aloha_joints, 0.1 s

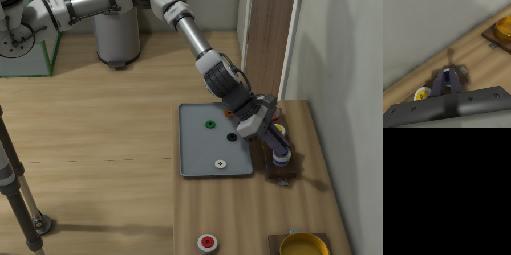R joints -4 98 101 92 121 47 -58, 763 -482 73, 49 -54 -68, -74 -67 -1, 13. Torso joints 564. Base. Camera 238 -1142 975, 28 64 -72, 92 -40 0
[-0.069, 1.710, 1.755, 1.610, 2.120, 0.821, -1.010, 0.12, 0.564, 0.000, 0.000, 0.000]

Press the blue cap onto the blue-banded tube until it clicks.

[-0.066, 1.728, 1.738, 1.615, 2.087, 0.840, -1.000, 0.49, 0.564, 0.000, 0.000, 0.000]
